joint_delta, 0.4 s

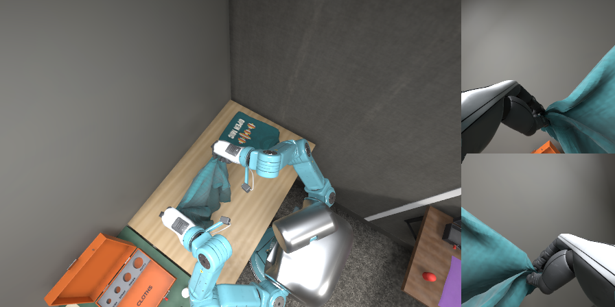R joints 149 6 -65 61 64 -100 48, 519 -37 653, 47 2 -88, 88 3 47, 0, tips 15 28 124, 21 43 123, 4 44 124. L joints 141 26 -49 75 57 -110 36, 513 211 654, 47 1 -88, -88 -3 -47, 0, tips 16 -35 124, 22 -50 126, 4 -47 126. Torso joints 225. Base. Camera 279 205 1385, 25 -34 -91, -83 -55 -2

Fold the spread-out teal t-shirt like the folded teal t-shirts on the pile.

R486507502520495498510499t505541481i497478486m501490493 L485507501518500500508500t505459478i496529484m502514491 T506 B500500500
